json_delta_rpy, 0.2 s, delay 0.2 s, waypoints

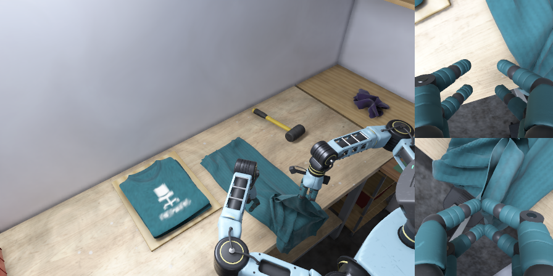R 396 -32 1028, 0 16 -99, 63 -77 -13, 0, tips 18 -9 129, 19 5 128, -19 5 128, -19 -5 128. L 506 180 1010, 0 0 -100, -38 -93 0, 30, tips 19 23 131, 19 -23 131, -19 -23 131, -19 23 131. Base. Camera 1 625 2049, 61 -37 -71, -56 -83 -5

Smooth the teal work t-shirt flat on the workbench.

{"right": {"position": {"x": 8.2, "y": -41.6, "z": 20.0}, "rotation": {"roll": 0.4, "pitch": 2.4, "yaw": -13.1}, "thumb": {"thumb_x": 0.7, "thumb_y": 18.8, "thumb_z": -10.7}, "index": {"index_x": 0.0, "index_y": -25.1, "index_z": -16.3}, "middle": {"middle_x": 0.0, "middle_y": -26.1, "middle_z": -17.7}, "ring": {"ring_x": 0.0, "ring_y": 25.8, "ring_z": -17.5}}, "left": {"position": {"x": -12.6, "y": -27.7, "z": 0.0}, "rotation": {"roll": -1.7, "pitch": -0.6, "yaw": -6.3}, "thumb": {"thumb_x": 0.0, "thumb_y": -0.4, "thumb_z": -0.1}, "index": {"index_x": 0.0, "index_y": 0.7, "index_z": -0.1}, "middle": {"middle_x": 0.0, "middle_y": 0.2, "middle_z": 0.0}, "ring": {"ring_x": 0.0, "ring_y": -0.3, "ring_z": -0.1}}, "base": {"forward": 0.0, "left": 0.3, "turn_left": 0.0}}
